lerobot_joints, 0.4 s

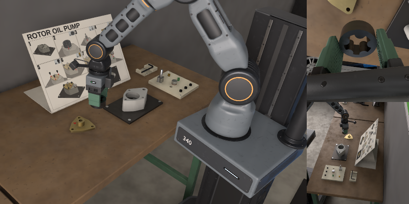R joints 57 32 109 0 38 -1, 296 -370 123, 1 -1 -100, -83 -56 0, 54. Torso joints 591. Base. Camera 832 405 737, -61 -58 -55, -74 66 11
{"j1.pos": 57.5, "j2.pos": 32.3, "j3.pos": 109.0, "j4.pos": 0.0, "j5.pos": 38.0, "j6.pos": -1.2, "grip.pos": 58, "t1.pos": 591.4, "forward.pos": 0.0, "left.pos": 0.0, "turn_left.pos": 0.0}

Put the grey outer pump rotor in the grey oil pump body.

{"j1.pos": 70.9, "j2.pos": 29.0, "j3.pos": 116.2, "j4.pos": 0.1, "j5.pos": 34.1, "j6.pos": -1.9, "grip.pos": 47, "t1.pos": 591.5, "forward.pos": 0.0, "left.pos": 0.0, "turn_left.pos": 0.0}
